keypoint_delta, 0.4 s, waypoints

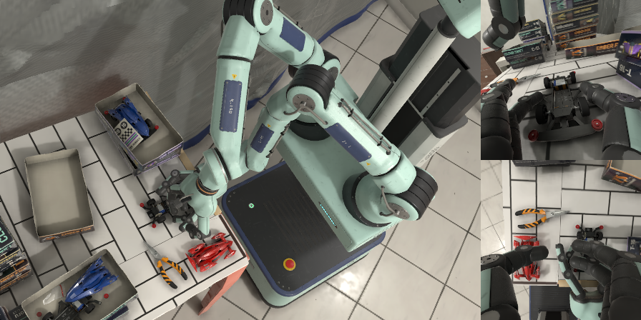R 97 1436 567, -24 96 -13, -51 -1 86, 36, tips 0 -32 158, 15 26 160, -15 26 160. L 67 1528 651, -83 21 -52, -49 15 86, 94, tips 0 47 178, 15 -93 177, -15 -46 178. Camera 1547, 15 87 46, 98 -17 0

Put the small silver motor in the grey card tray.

R441528556522507525544509508t500508500i500495500m500495500 L501503500507500486492504513t500490499i500500500m500519497
